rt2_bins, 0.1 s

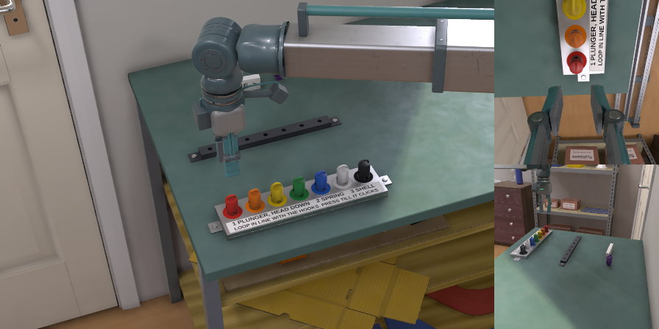R 868 -223 139, 0 0 -100, -25 97 0, 30. Base. Camera 864 810 1059, -2 -74 -67, -100 7 -5

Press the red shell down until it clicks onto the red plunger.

0 128 128 132 128 128 128 175 128 128 128
